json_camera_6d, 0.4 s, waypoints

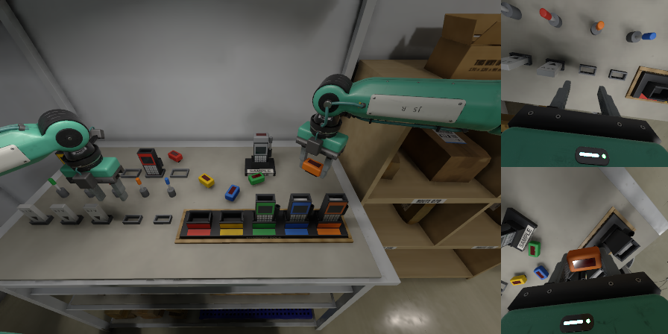R 176 3 568, 1 74 68, 75 44 -49, 54. L -380 79 556, 1 74 67, 100 0 0, 52. Base. Camera 572, 0 -74 -68
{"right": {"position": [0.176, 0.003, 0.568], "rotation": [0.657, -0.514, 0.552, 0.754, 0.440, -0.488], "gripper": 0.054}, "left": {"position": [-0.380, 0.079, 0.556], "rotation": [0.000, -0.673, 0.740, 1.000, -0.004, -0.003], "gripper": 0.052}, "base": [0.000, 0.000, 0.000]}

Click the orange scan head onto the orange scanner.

{"right": {"position": [0.195, 0.016, 0.528], "rotation": [0.391, -0.624, 0.676, 0.920, 0.259, -0.294], "gripper": 0.044}, "left": {"position": [-0.458, 0.088, 0.568], "rotation": [-0.002, -0.675, 0.738, 1.000, -0.002, 0.001], "gripper": 0.052}, "base": [0.000, 0.000, 0.000]}
